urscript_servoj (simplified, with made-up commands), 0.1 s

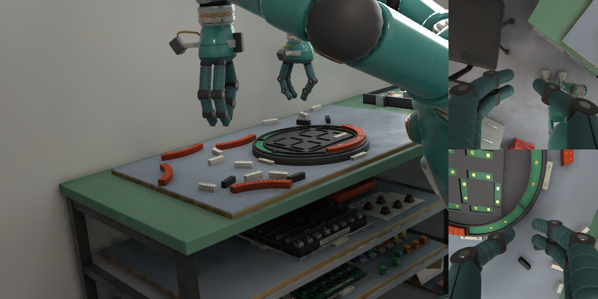R joints 128 94 -88 108 105 -88 61, 494 -338 131, 6 -1 -100, 94 -34 6, 21, tips 0 -19 146, 12 19 147, -12 18 147. L joints 150 95 -95 105 -66 105 -49, 451 345 239, 1 5 -100, 0 -100 -5, 24, tips 0 21 145, 12 -20 146, -12 -20 146. Torso joints 355. Base. Camera 85 1278 463, 35 -89 -27, -94 -34 -9
right: servoj([2.2369, 1.6464, -1.5426, 1.8822, 1.8281, -1.5371, 1.0575])
right: rq_move(213)
right: set_thumb([0.000, -0.019, 0.146])
right: set_index([0.012, 0.019, 0.147])
right: set_middle([-0.012, 0.018, 0.147])
left: servoj([2.6126, 1.6603, -1.6548, 1.8265, -1.1599, 1.8410, -0.8560])
left: rq_move(207)
left: set_thumb([0.000, 0.021, 0.145])
left: set_index([0.012, -0.020, 0.146])
left: set_middle([-0.012, -0.020, 0.146])
set_torso([0.355])
set_base([0.000, 0.000, 0.0000])

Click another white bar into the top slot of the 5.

right: servoj([2.1836, 1.7249, -1.5390, 1.8141, 1.8039, -1.5276, 0.9304])
left: rq_move(208)
set_base([0.000, 0.000, -0.0002])
